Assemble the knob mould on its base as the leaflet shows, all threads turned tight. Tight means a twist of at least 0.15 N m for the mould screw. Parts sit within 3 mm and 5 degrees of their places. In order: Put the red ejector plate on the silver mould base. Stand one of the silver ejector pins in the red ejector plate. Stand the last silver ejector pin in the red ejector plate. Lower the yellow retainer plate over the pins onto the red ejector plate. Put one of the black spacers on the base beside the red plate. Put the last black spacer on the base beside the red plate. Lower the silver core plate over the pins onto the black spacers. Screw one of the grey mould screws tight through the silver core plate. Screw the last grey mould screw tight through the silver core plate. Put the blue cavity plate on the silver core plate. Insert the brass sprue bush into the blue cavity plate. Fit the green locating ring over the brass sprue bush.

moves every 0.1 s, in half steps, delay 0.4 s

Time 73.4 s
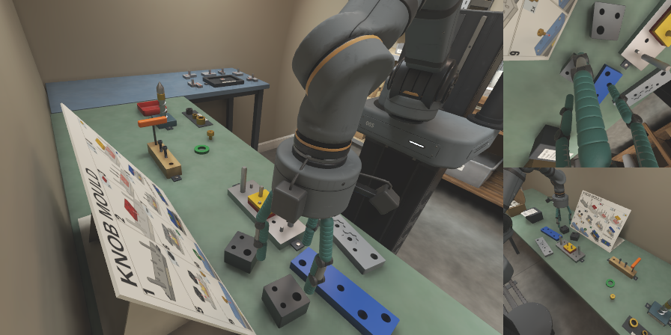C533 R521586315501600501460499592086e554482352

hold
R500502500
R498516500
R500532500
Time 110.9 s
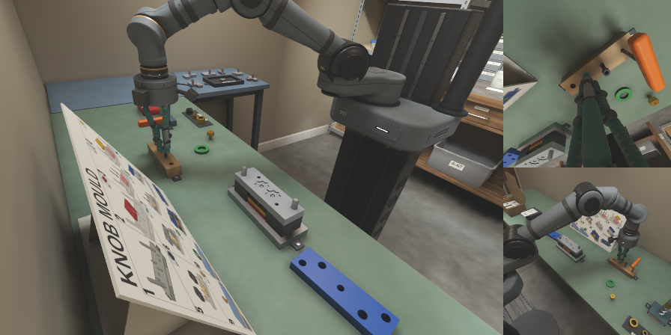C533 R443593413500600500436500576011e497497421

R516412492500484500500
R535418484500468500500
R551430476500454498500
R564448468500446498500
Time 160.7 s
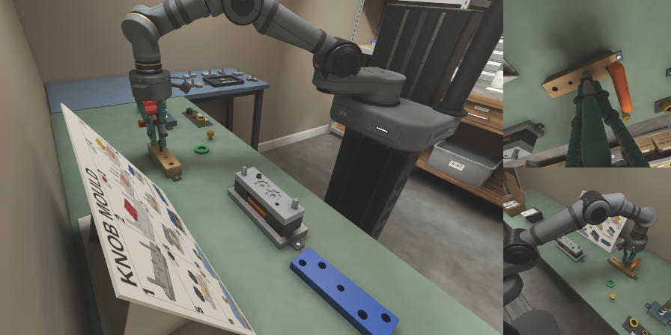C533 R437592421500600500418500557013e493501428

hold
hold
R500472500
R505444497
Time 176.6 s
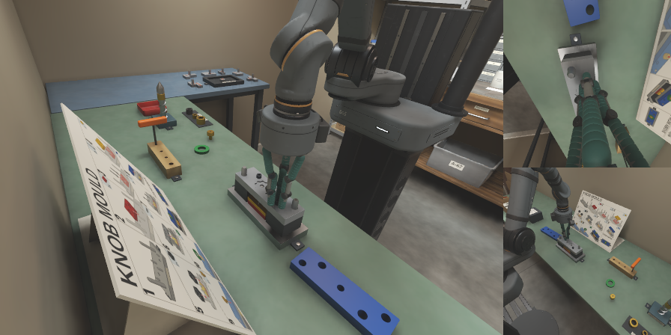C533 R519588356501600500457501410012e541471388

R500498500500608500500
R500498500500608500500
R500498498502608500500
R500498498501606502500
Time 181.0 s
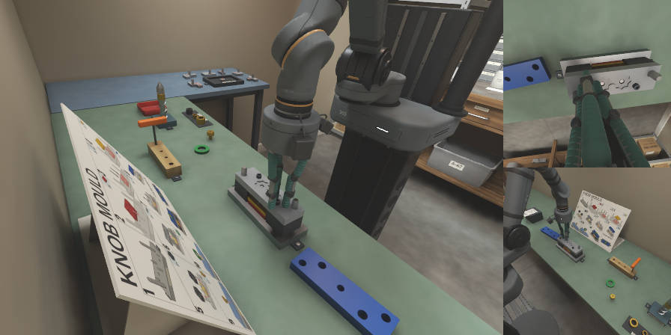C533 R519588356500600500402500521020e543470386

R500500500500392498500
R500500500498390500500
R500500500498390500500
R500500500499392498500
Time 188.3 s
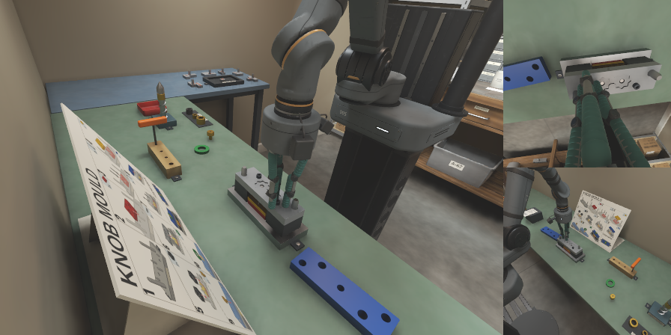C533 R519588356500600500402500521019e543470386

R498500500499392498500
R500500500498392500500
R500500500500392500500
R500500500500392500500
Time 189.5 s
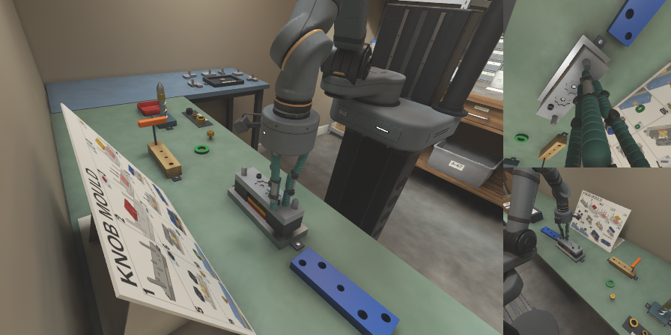C533 R519588356501600500548500412019e540471391

hold
hold
hold
hold
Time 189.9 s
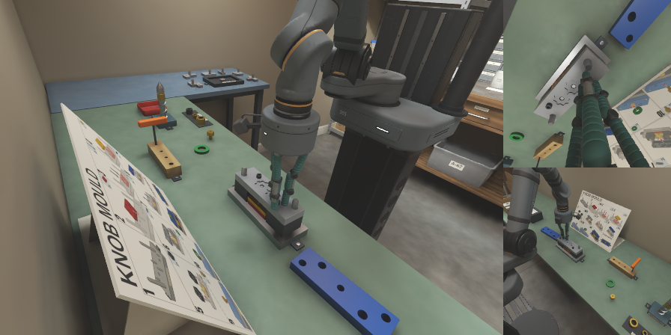C533 R519588356501600500549500413013e540471391

hold
R500500500500546500500
R500500500500590500500
R500500500502608500500
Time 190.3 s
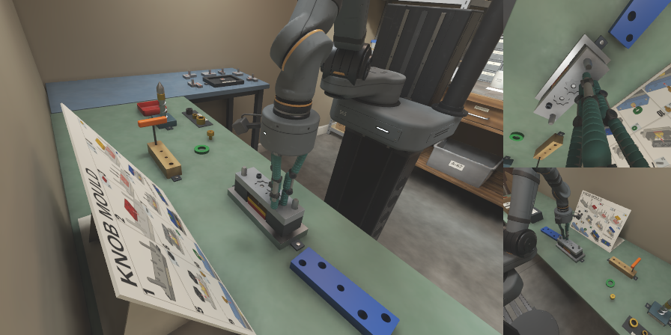C533 R519588356501600500549500413012e540471390

R500500500502608500500
R500500498502608500500
R500500498501608502500e512496486
R500500498501608502500
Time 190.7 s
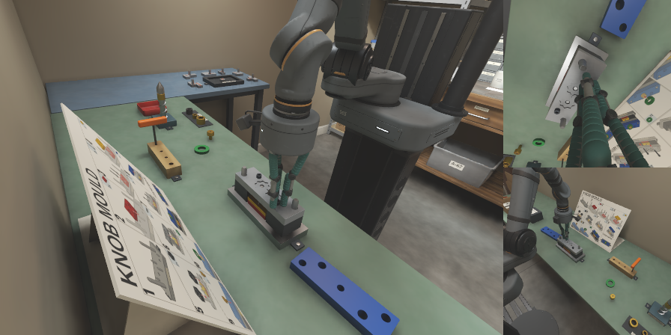C533 R519588356501600500519500402011e540471390

R500498498502608500500
R500498500500608500500
R500498500500608500500
R500498500502608500500
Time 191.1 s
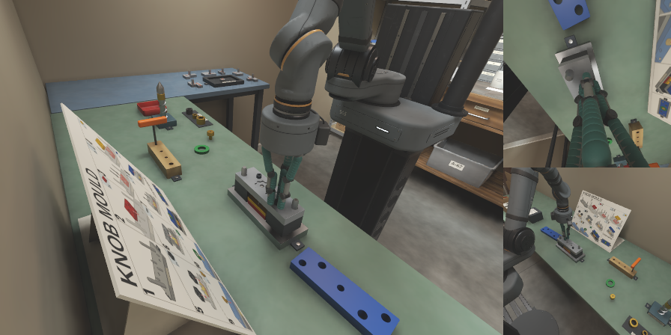C533 R519588356501600500443501418011e541471388

R500498498502610500500
R502498500501610502500
R502498500501608502500
R502498500502608500500
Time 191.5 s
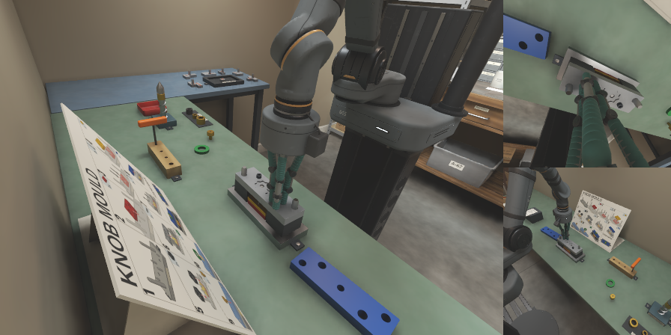C533 R519588356501600500401501484011e543470387

R502498500500608500500
R502498500500608500500
R502498500502608500500
R502498500502610500500
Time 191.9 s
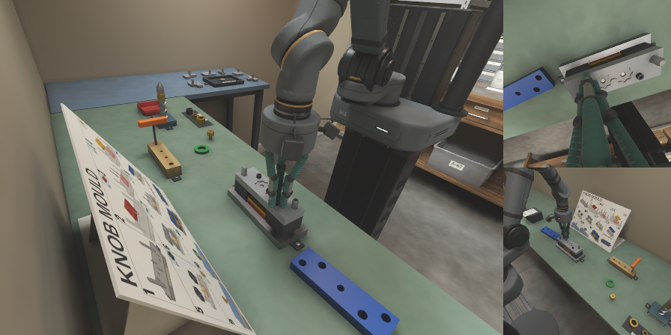C533 R519588356500600501420500560011e544470385

R502498500501608502500
R502498500501608502500
R502498500502608500500
R502498499502608500500
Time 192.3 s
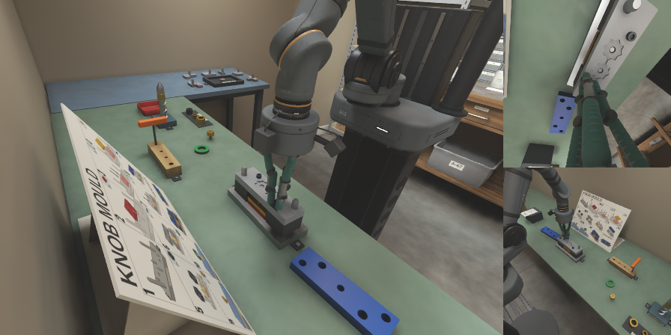C533 R519588356501600500488500599011e545470384

R502498499502608500500
R502498499502610500500
R502498499502610500500
R502498499502608500500
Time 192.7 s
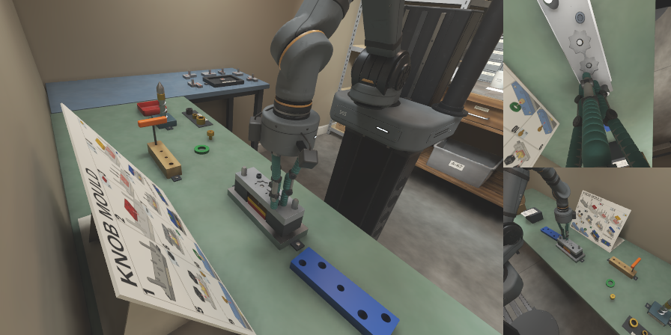C533 R519588356501600500563499578011e547471383

R502498499502600500510
R502498499500564500508
R502498499500524500500
hold
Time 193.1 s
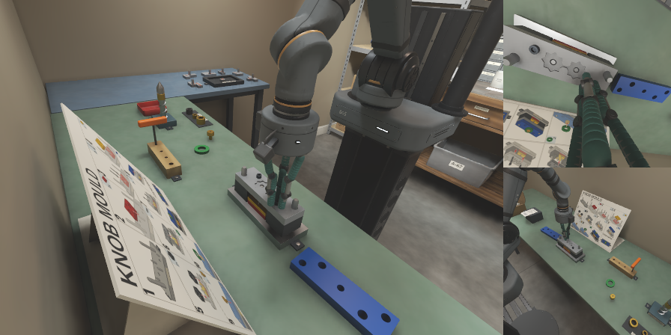C533 R519588356501600501600499508011e549472382

R498500500500492500500
R500500500500454500500
R500500500500414500500
R500500502498396500500
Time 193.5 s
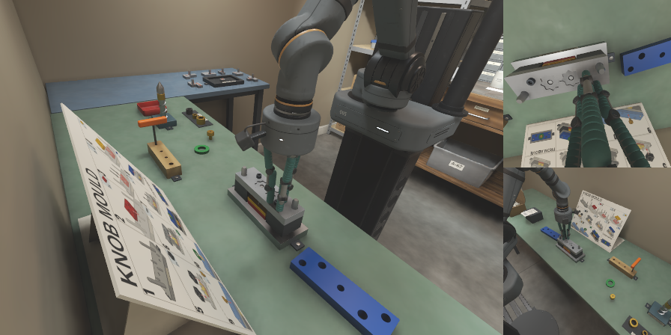C533 R519588356501600500592499461019e551472381

R500500502499392498500
R500500500499392498500
R500500500498392500500
R500500500498392500500
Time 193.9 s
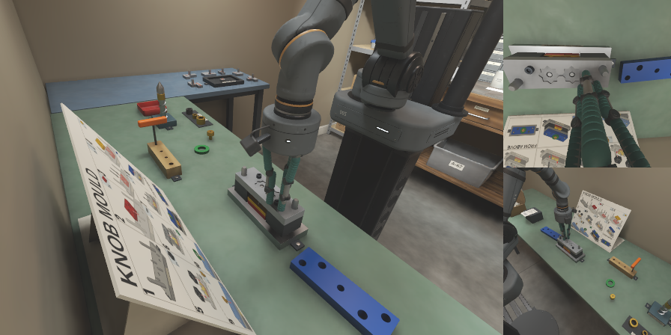C533 R519588356501600501600499492019e550472381

R500500500498392500500
R500500500499392498500
R500500500500392498500
R500500500498392500500
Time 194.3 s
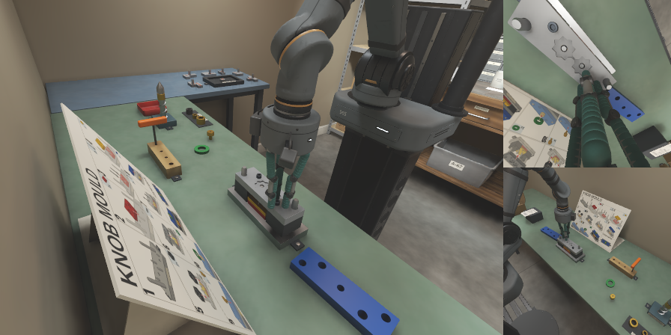C533 R519588356501600501575499566019e548471382

R500500500498390500500
R500500502499392498500
R498500500499392498500
R498500500499392498500
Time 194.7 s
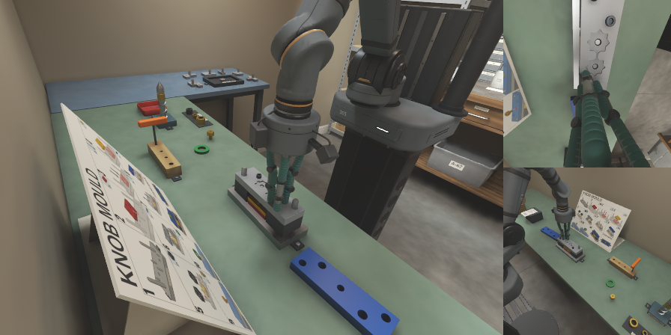C533 R519588356501600501505499600020e546470383

R500500500498392500500
R500500500498392500500
R500500500500392500500
R500500500500392500500
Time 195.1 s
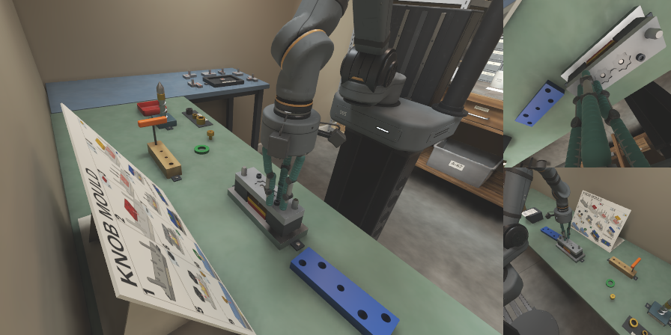C533 R519588356501600500432500573020e544470385

R500500500499392498500
R500500500499392498500
R500500500499392498500
R500500500500392500500
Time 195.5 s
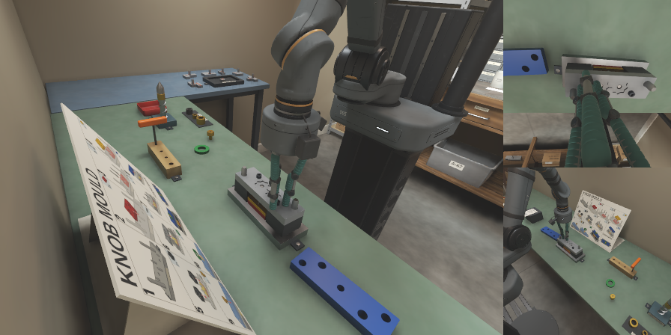C533 R519588356500600501400500502019e543470387

R500500500498392500500
R500500500498390500500
R500500500499392498500
R500500500500392498500
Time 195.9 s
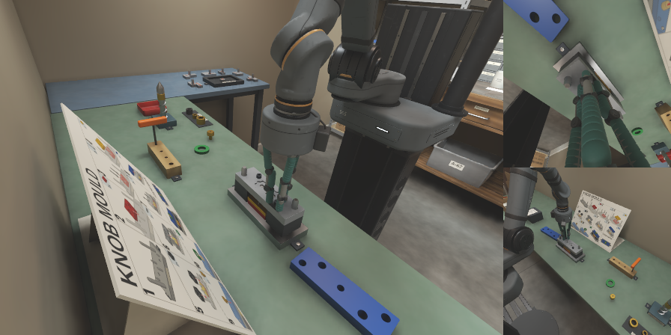C533 R519588356501600500429501429019e541471388

R500500500500398500500
R500500500498436500500
R500500500498476500500
hold
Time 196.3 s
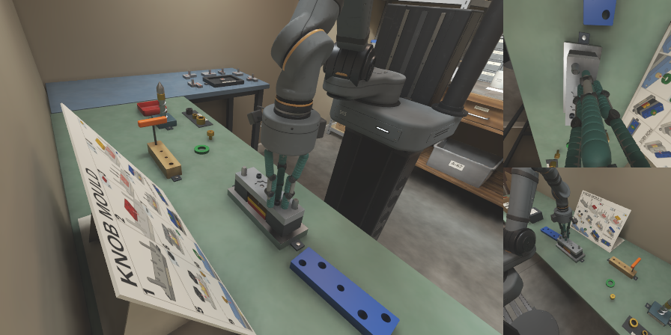C533 R519588356501600500502500400019e540471390

R500500500500502500480
R500500500500502500500
hold
hold
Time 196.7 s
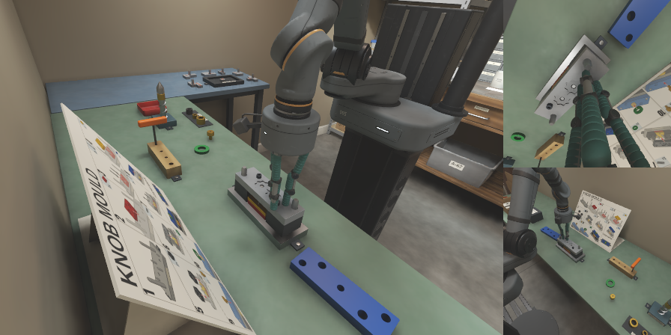C533 R519588356501600500549500413019e540472391

hold
hold
hold
hold
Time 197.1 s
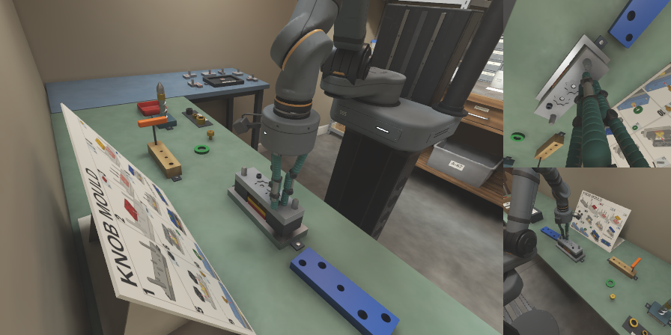C533 R519588356501600500548500413012e539471391

R500500500500544500500
R500500500502588500500
R500500500502608500500e509494488
R500500500502608500500
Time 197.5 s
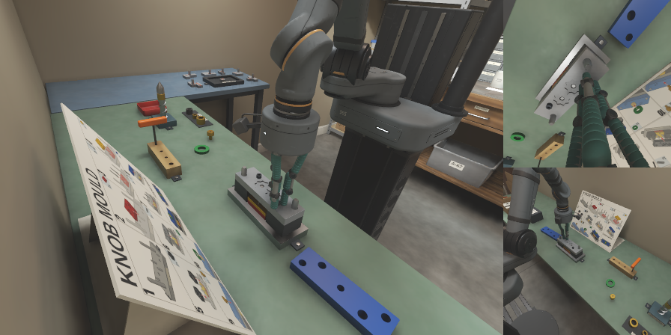C533 R519588356501600500548500412012e540471391

R500500500502608500500
R500500500502608500500
R500500500502608500500
R502500500501608502500
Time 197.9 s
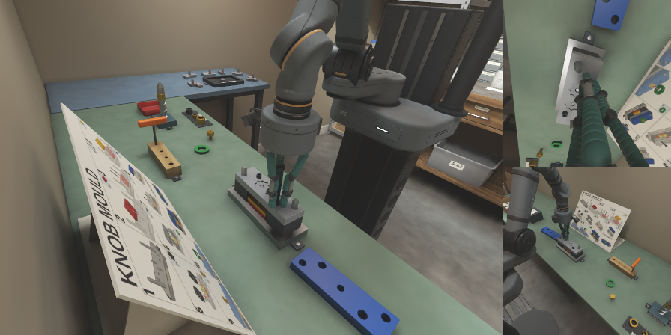C533 R519588356501600500499500400011e540471389

R502498500501608502500
R502498500500608500500
R500498500500608500500
R500498500502608500500
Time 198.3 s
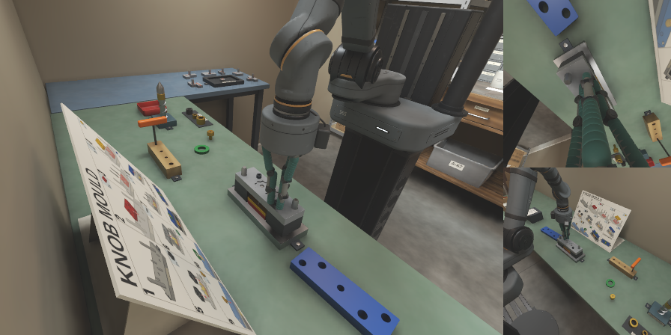C533 R519588356501600501427501431011e542471388

R502498499502608500500
R502498499502608500500
R502498499500608500500
R502498500501608502500
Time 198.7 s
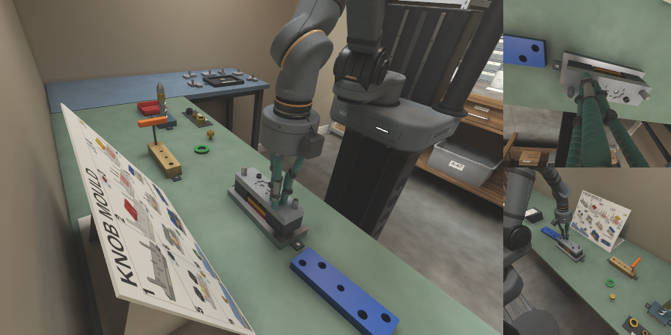C533 R519588356501600500400501504011e543470386

R502498500501608502500
R502498499502608500500
R502498499500610500500
R502498499500608500500
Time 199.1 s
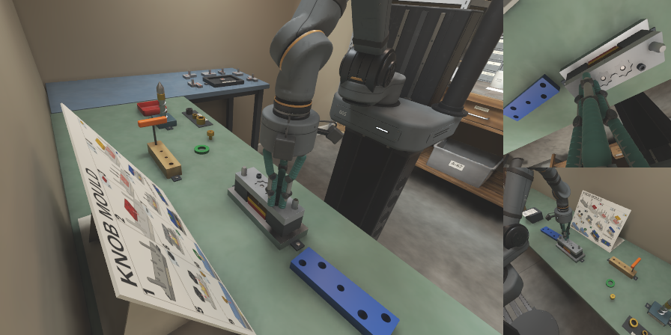C533 R519588356501600501434500575011e544470385

R502498499502608500500
R502498499502604500500
R500500500500486500500
hold
